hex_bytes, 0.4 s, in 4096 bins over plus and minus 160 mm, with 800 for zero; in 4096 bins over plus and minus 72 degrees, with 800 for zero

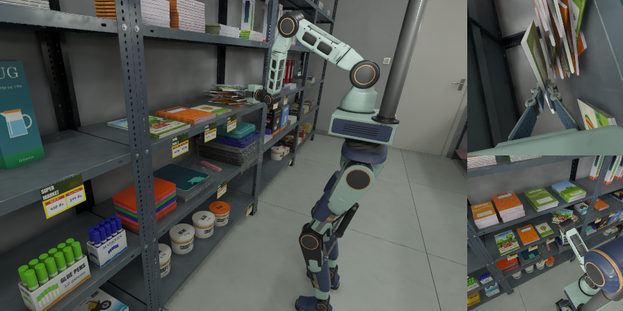R 29 212 1545, -65 0 76, -1 100 -1, 7. Base. Camera 1263, 2 38 93, 100 -5 0

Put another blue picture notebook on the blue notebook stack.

7FF7E58048078007F8FFF800800800
